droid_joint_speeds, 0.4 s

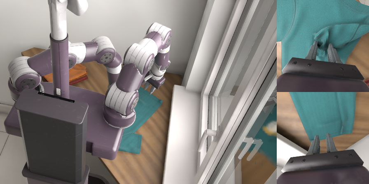R joints 16 41 40 81 26 19 -16, 444 -269 107, 6 13 -99, 43 89 14, 24. L joints -54 70 15 85 17 17 21, 266 -122 18, -13 3 -99, 28 96 0, 36. Torso joints 761. Base. Camera -857 -313 1604, 65 5 -76, 21 -97 12

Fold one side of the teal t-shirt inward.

[0.00, 0.00, 0.00, 0.00, 0.00, 0.00, 0.00, 0.74, -0.03, 0.02, -0.03, -0.03, -0.04, 0.04, 0.07, 0.48, 0.000, 0.000, 0.000, 0.000]
